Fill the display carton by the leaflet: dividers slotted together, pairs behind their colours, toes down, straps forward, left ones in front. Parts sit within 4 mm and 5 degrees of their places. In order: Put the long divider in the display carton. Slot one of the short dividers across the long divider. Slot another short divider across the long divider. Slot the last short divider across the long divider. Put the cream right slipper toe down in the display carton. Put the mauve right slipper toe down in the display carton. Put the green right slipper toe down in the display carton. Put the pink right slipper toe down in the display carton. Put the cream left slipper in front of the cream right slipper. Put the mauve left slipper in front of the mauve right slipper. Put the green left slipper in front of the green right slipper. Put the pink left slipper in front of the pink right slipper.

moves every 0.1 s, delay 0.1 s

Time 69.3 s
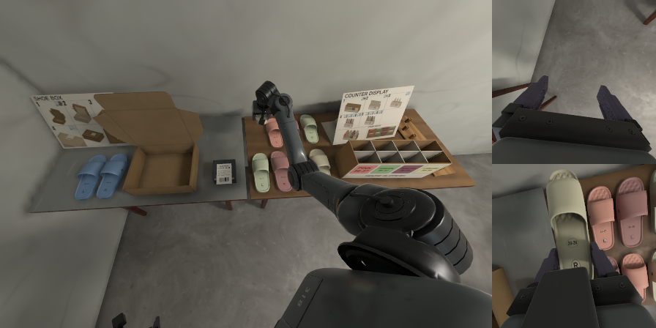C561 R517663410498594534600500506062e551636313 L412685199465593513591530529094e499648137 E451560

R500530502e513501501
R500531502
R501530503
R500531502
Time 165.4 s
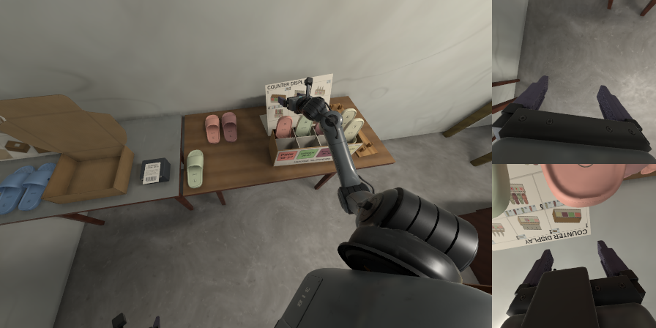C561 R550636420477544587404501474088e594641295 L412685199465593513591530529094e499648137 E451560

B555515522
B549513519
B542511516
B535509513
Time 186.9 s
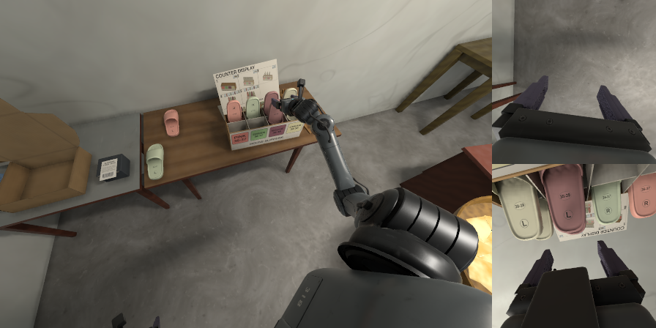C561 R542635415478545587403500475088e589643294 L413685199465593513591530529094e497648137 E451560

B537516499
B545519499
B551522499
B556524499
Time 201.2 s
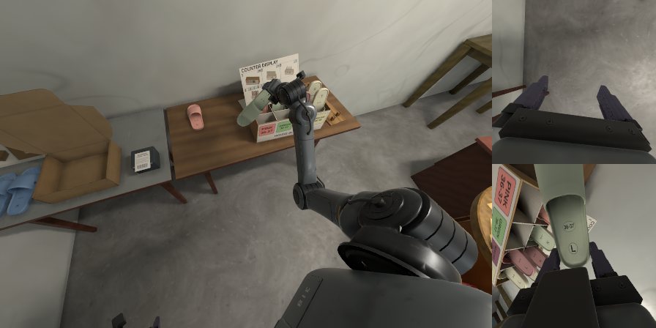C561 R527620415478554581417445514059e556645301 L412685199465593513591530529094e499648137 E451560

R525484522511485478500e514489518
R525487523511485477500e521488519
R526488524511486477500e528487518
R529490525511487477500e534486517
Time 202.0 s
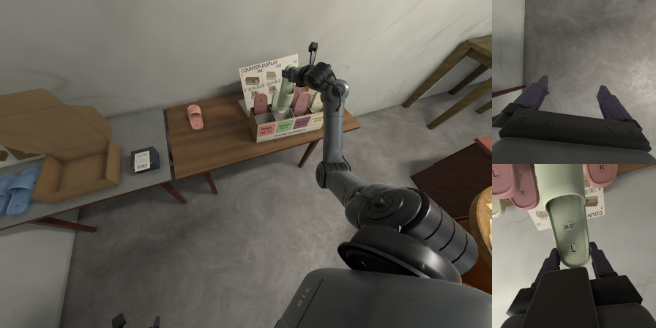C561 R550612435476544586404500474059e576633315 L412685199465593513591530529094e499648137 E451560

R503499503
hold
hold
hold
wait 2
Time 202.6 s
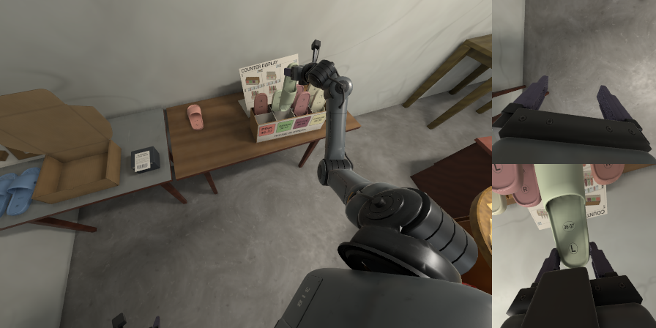C561 R551612435476544586404499474059e576633316 L412685199465593513591530529094e499648137 E451560

R499501500
hold
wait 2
R499511500
R499524500e505509488
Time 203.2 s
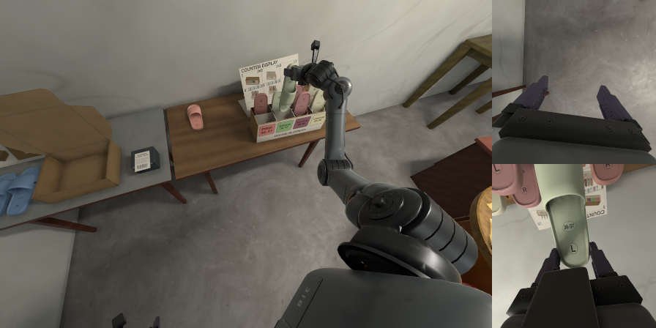C561 R550612435476544587404499474058e577634315 L412685199465593513591530529094e499648137 E451560

R499535499e506512484
R500539500e508512483
R500540500e507511484
R500538500e513507486
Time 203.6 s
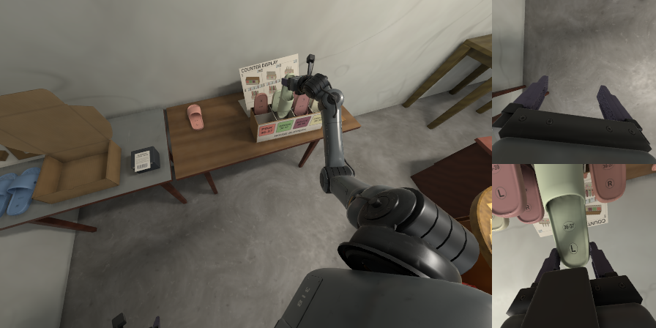C561 R550628435476544586404499474058e580638308 L412685199465593513591530529094e499648137 E451560

R500537500e518502488
R501536500e512503490
R501535500e504505491
R499534499e507502493
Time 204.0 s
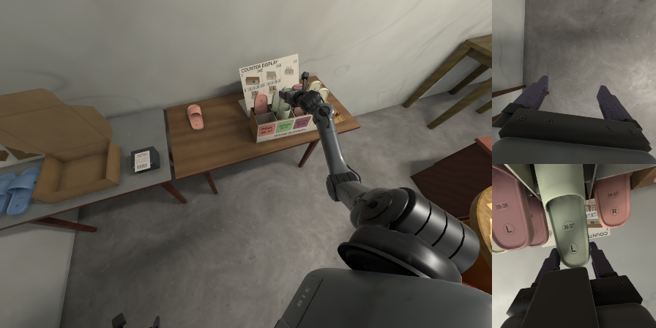C561 R550644436476544586404499474059e585640303 L412685199465593513591530529094e499648137 E451560

R499527500e511498496
R501519501e508498498
R501513500
R500511499
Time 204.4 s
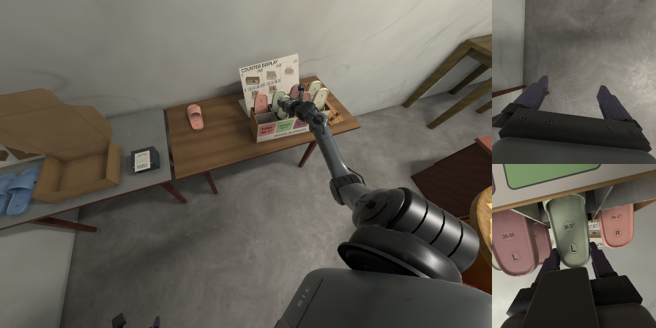C561 R550655436476544586404499474059e588640302 L412685199465593513591530529094e499648137 E451560

R499507499
R500502500
hold
hold
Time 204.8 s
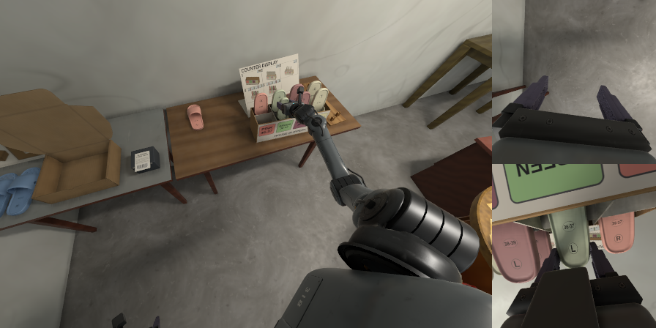C561 R550657435476544586404499474059e588640302 L412685199465593513591530529094e499648137 E451560

hold
R500501500500500499526
hold
hold
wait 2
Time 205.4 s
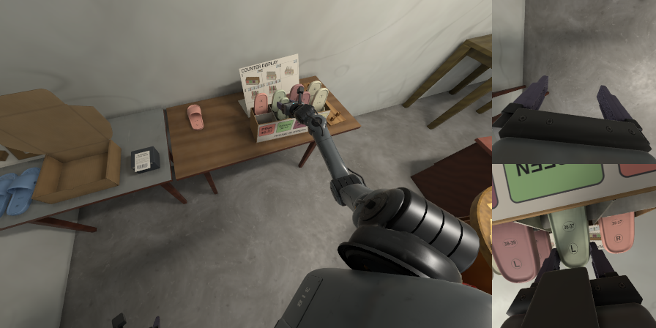C561 R550658435476544586404500474074e588640302 L412685199465593513591530529094e499648137 E451560

R500500500500500500500
hold
hold
R501496494
R504489484
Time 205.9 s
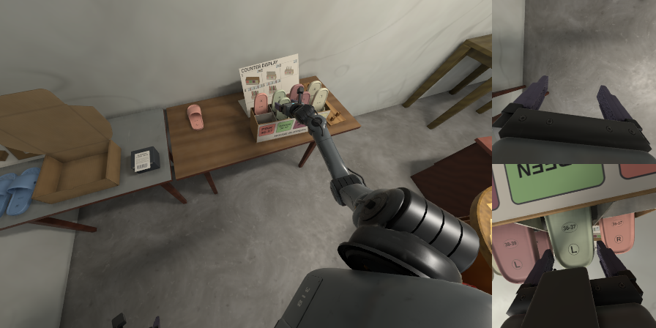C561 R550657435476544586404499474085e589640301 L412685199465593513591530529094e499648137 E451560

R506481478
R507472477e508504485
R505468483e504502492
R502471493e502499501
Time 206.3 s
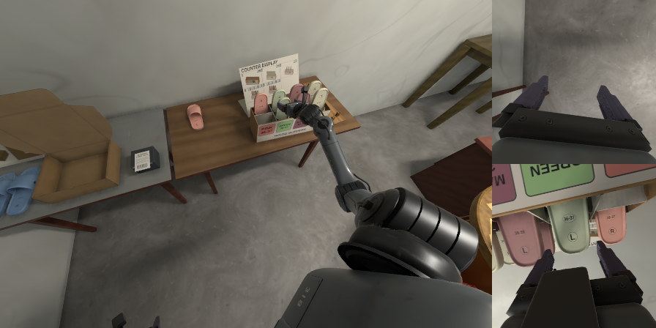C561 R553648426476544587404500474085e592642295 L412685199465593513591530529094e499648137 E451560

R500480500
R500490501
hold
hold
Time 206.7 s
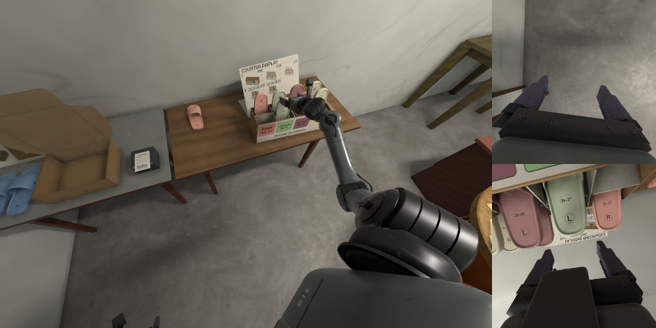C561 R553641425476544586404499474085e592641296 L412685199465593513591530529094e499648137 E451560

hold
B502501500
B509503500
B518507500
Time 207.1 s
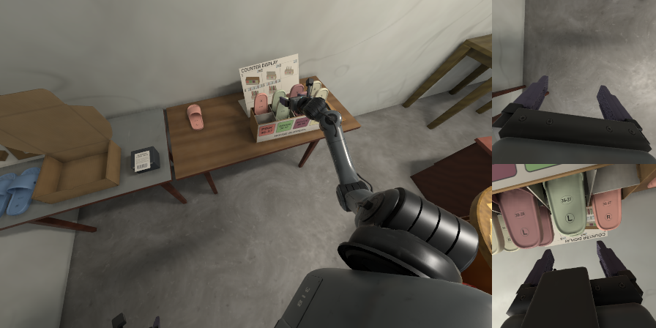C561 R553641425476544586404500474085e591641297 L412685199465593513591530529094e498648137 E451560

B528511500
B537515500
B544517499
B550520499
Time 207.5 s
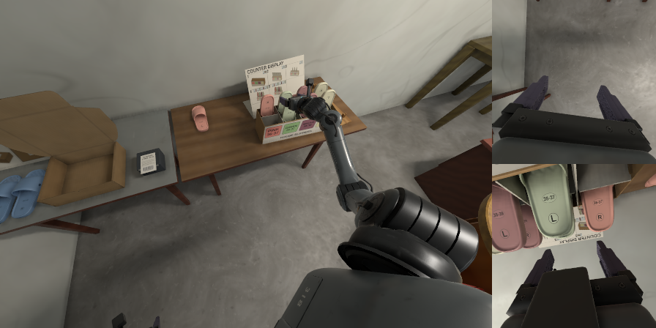C561 R553641425476544586404500474085e590641297 L412685199465593513591530529094e496648138 E451560

B555522500
B559523500
B562524499
B562525499
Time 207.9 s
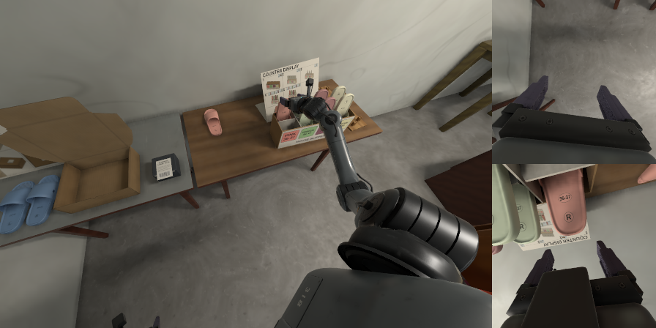C561 R553641425476544586404499474085e589641298 L412685199465593513591530529094e495648138 E451560

B561525500
B560524500
B556522499
B551520499
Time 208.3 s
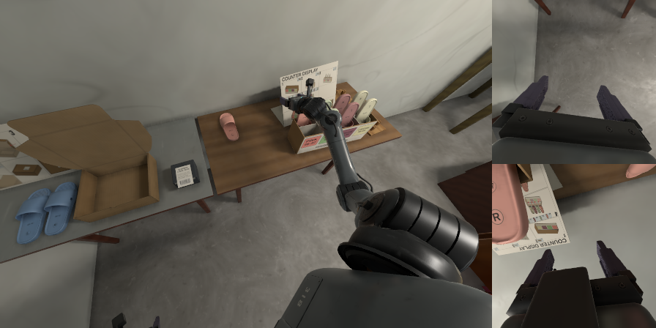C561 R553641425476544586404499474085e590641297 L412685199465593513591530529094e496648138 E451560

B545518500
B538515500
B529512500
B520508500
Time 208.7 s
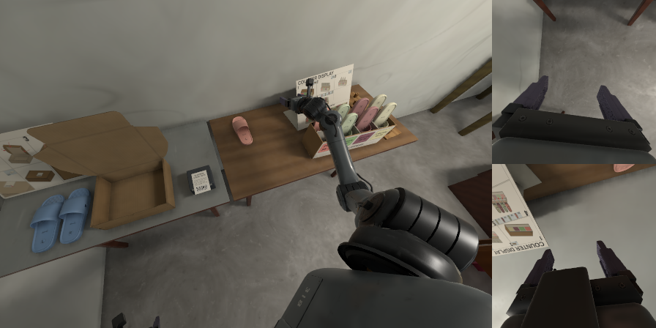C561 R553641425476544586404499474085e591641297 L412685199465593513591530529094e498648137 E451560

B511504500
hold
hold
hold
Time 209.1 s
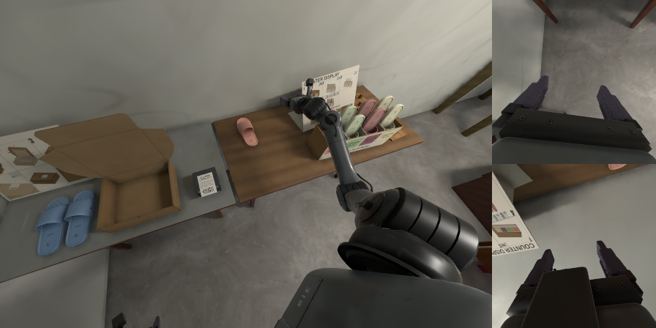C561 R553641425476544586404500474085e593641296 L412685199465593513591530529094e499648137 E451560

hold
hold
R491505501496503506509
R482510501492507512500
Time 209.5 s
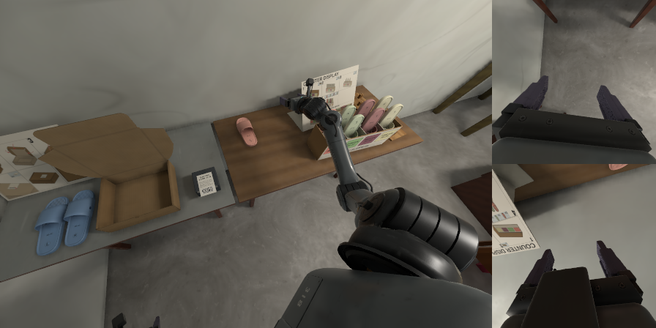C561 R553641425476545586403498474085e591641297 L412685199465593513591530529094e499648137 E451560

R478514500490510518500
R479516498488513521500e464511501
R481517497486515522500e461510500
R482516497486515521500e462507500
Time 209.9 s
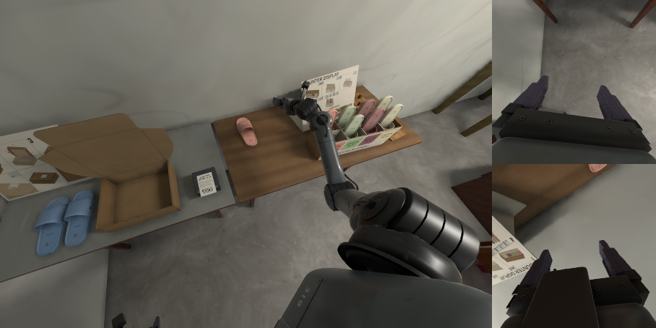C561 R544647425477552582405468494094e576645298 L412685199465593513591530529094e499648137 E451560

R483516497486516521500
R484516497486517521500
R485515497487518520500
R485515497487518519500
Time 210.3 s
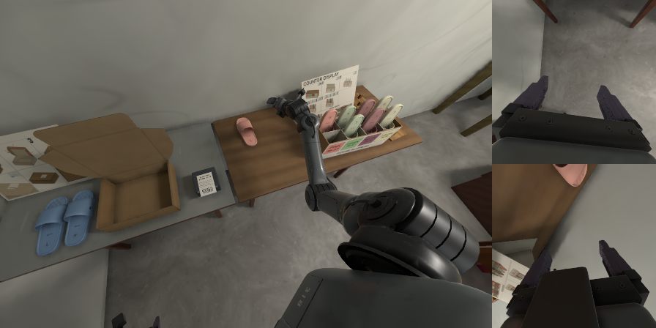C561 R536654423478562576423441525094e562647298 L412685199465593513591530529094e499648137 E451560

R485515497487518518500
R485514498487519518500
R485514497487520518500e476496502
R486513497487521517500e478496502
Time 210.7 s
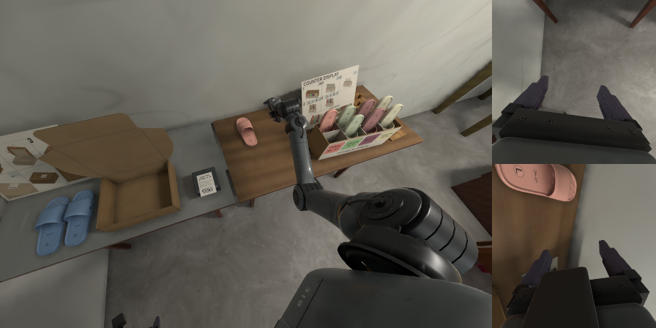C561 R530661422480570568453432556094e551646298 L412685199465593513591530529094e499648137 E451560

R485514497487521517500
R486514497488521516500
R486514497488522515500
R486514497488523514500
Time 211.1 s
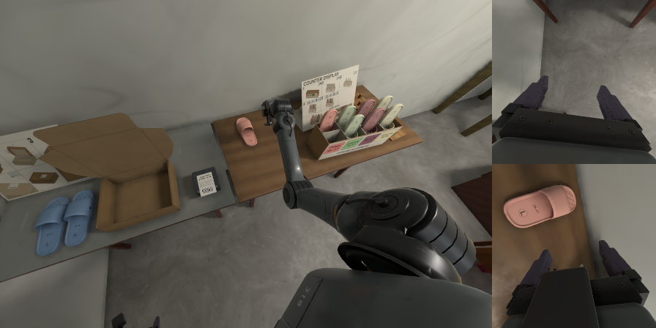C561 R523667421481578560493438578094e543643300 L412685199465593513591530529094e499648137 E451560

R486514497488523514500
R486514497488523514500
R486514497488524513500
R486515497488524512500
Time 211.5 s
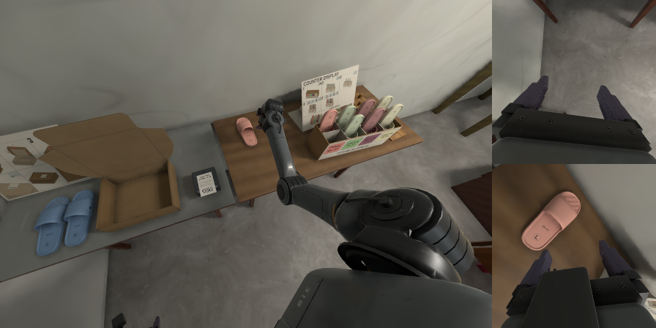C561 R517673420484584551534456583094e538639304 L412685199465593513591530529094e499648137 E451560

R486515497488525511500
R485515497489525511500
R486516497489525510500
R486518496489526510500e482480513
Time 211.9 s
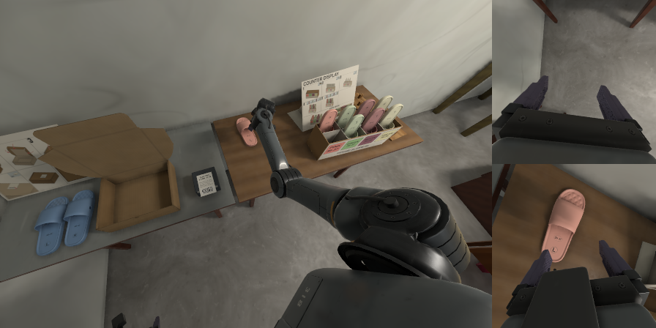C561 R511680418486590542570479568094e531633309 L412685199465593513591530529094e499648137 E451560

R487519497490526509500e482477515
R487521497490524507500e486477516
R490522498493517504500
R493521498496509502500
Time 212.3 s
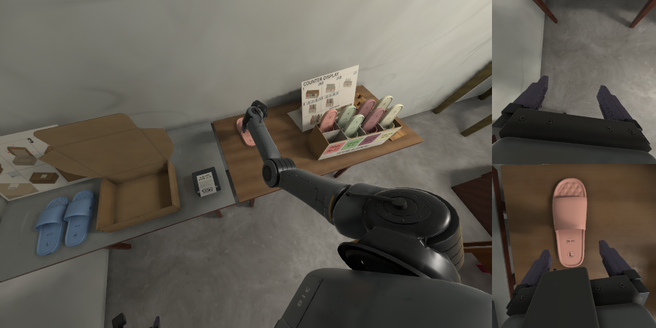C561 R505689417489594532592497539094e525624315 L412685199465593513591530529094e499648137 E451560

R497513498498504501500
hold
R500500501
hold
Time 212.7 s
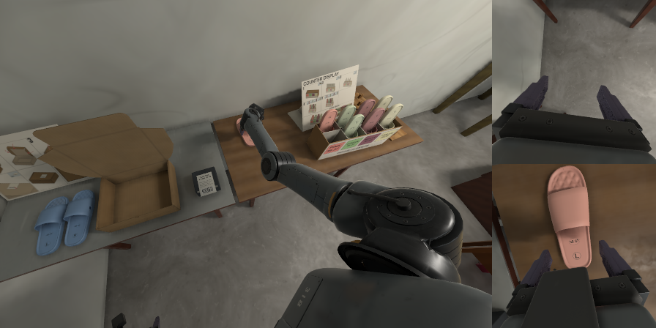C561 R504694416489595531594500534094e525622316 L412684199465593513591530529094e499648137 E451560

hold
hold
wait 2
R501499499
hold
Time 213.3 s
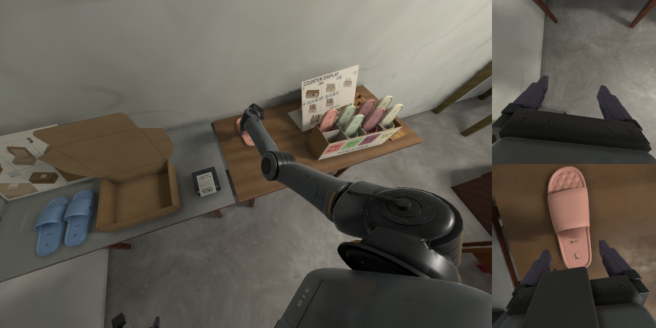C561 R504694416489595531594500534094e525622316 L412684199465593513591530529094e499648137 E451560

hold
hold
hold
Re506507497
Re512513495
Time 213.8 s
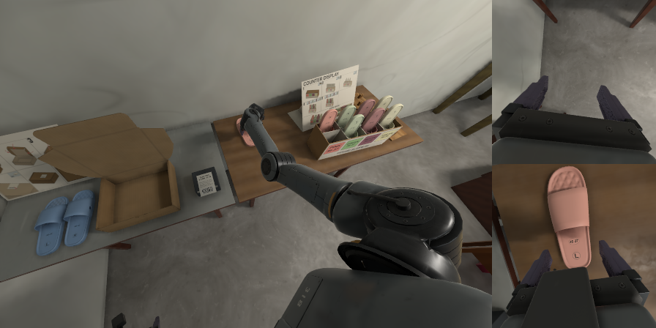C561 R503693416489595531594500534094e526624316 L412684199465593513591530529094e499648137 E451560

R501501500e515513495
Re515511496
Re515510497
Re516509498
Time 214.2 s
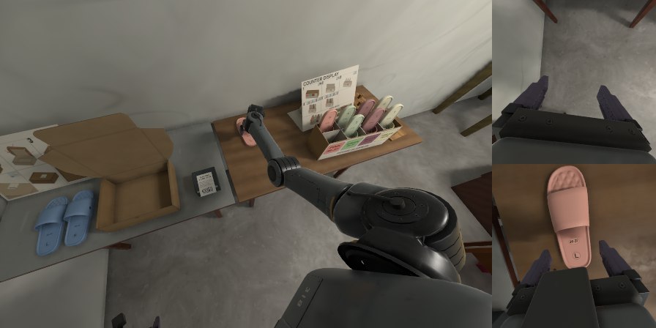C561 R504694416490595531594499534094e533629314 L412685199465593513591530529094e499648137 E451560

hold
R501500500e507504499
Re504503499
hold
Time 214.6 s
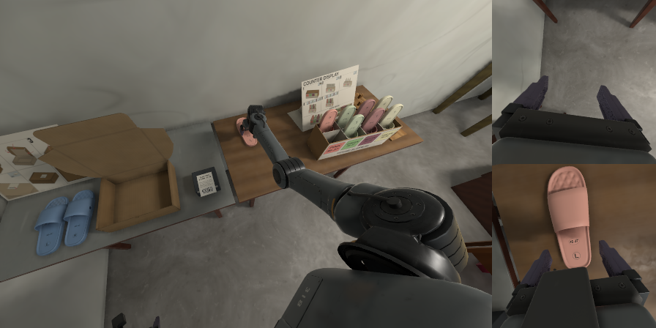C561 R504694416490595531594499534094e536631314 L412685199465593513591530529094e499648137 E451560

hold
R499511500
R499523500501500501500
R499528500
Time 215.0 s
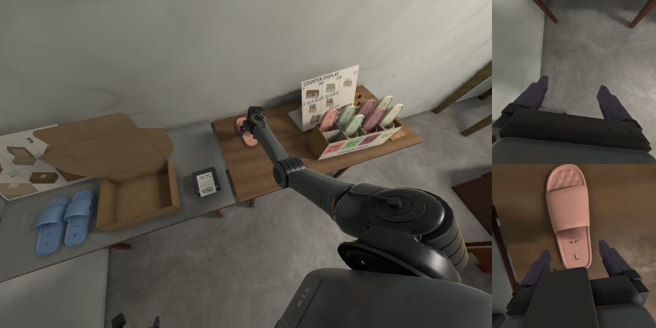C561 R504698416489594531594500534094e536630315 L412684199465593513591530529094e499648136 E451560

R499526500
R500522501
R500518500
R500510500
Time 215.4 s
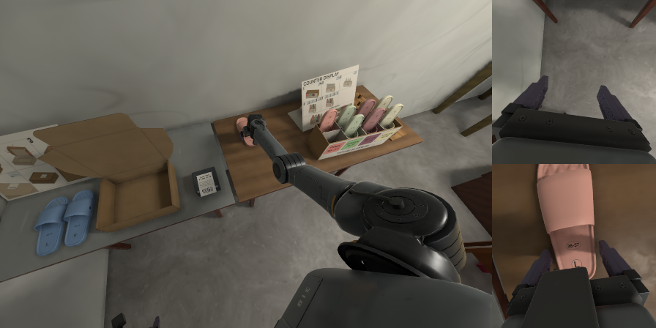C561 R503709416489594531594500534094e535627318 L412684199465593513591530529094e499648137 E451560

hold
R500500500
hold
hold
R500500500500500500462
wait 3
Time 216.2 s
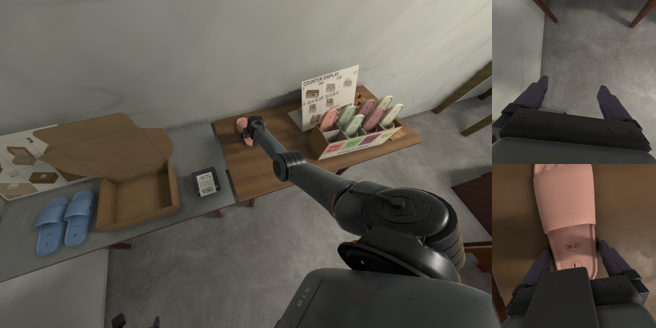C561 R503709416489594531594500534094e535626319 L412684199465593513591530529094e499648137 E451560

hold
hold
hold
hold
hold
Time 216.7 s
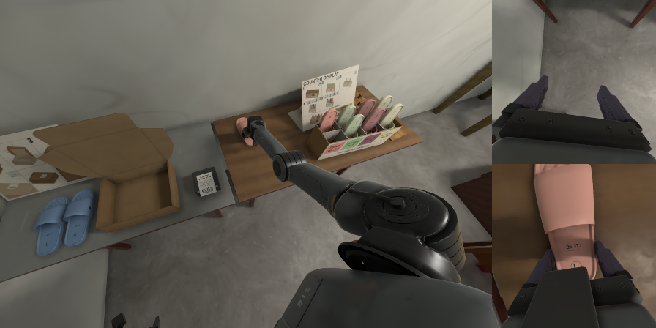C561 R503709416489594531594500534074e535626319 L412684199465593513591530529094e498648137 E451560

hold
hold
R500500500
R501495499
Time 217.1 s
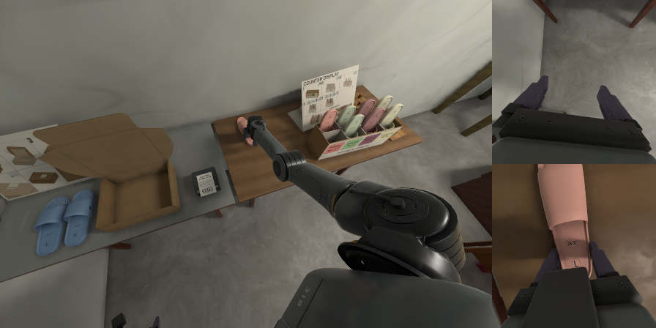C561 R503709416489594531594500534060e535626319 L412684199465593513591530529094e499648137 E451560

R501485497
R502476495
R502469494
R501468495
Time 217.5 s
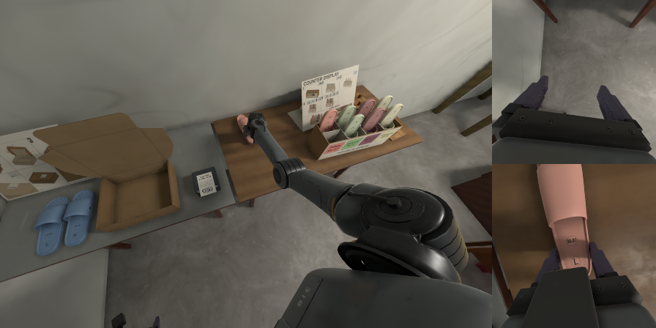C561 R504700414488594531594500534059e536633312 L412684199465593513591530529094e498648137 E451560

R501474497
R501483499
R500493499
hold
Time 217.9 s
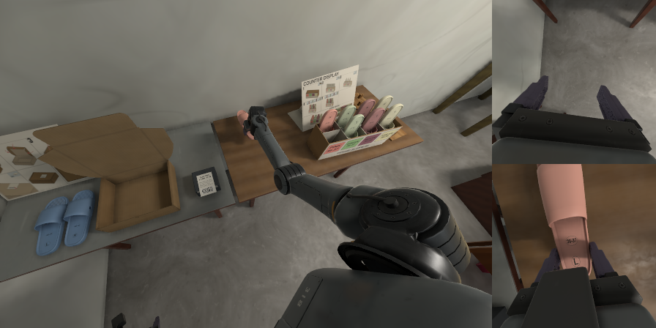C561 R505692413489594531594500534059e537634310 L412684199465593513591530529094e498648137 E451560

hold
hold
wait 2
B499500500
B493499500
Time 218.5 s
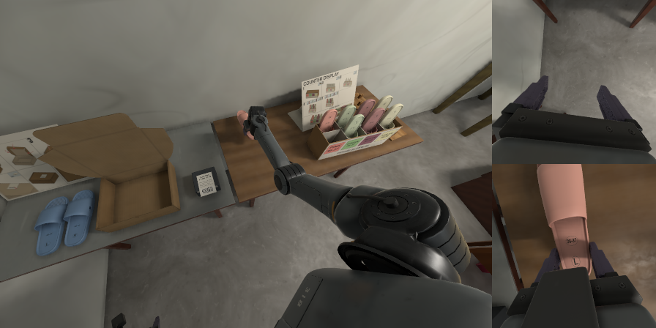C561 R504692413489594531594500534059e537635310 L412684199465593513591530529094e499648137 E451560

B483498500
B472497500
B461495500
B451494499
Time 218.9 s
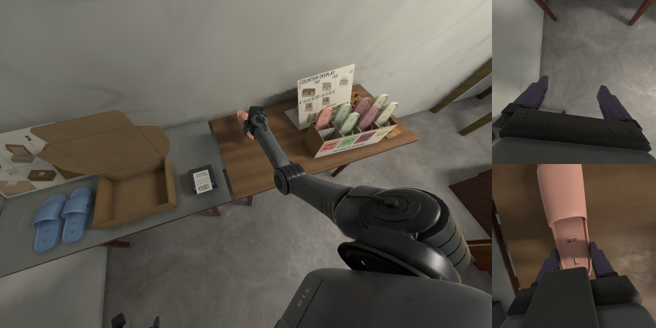C561 R504692413489594531594500534059e537635310 L412684199465593513591530529094e499648136 E451560

B444493499
B440493500
B437492500
B437492499
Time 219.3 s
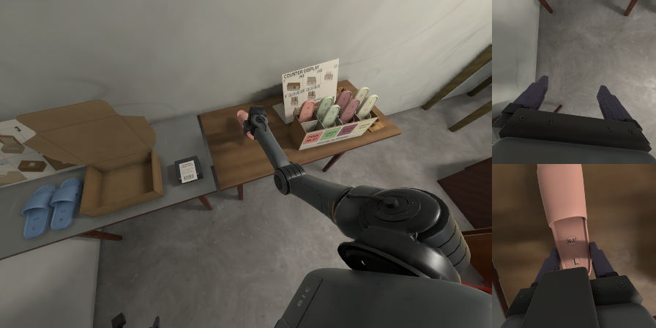C561 R504692413489594531594500534059e537635310 L412684199465593513591530529094e498648137 E451560

B439493499
B443493500
R498499501 B449494500
B457495500
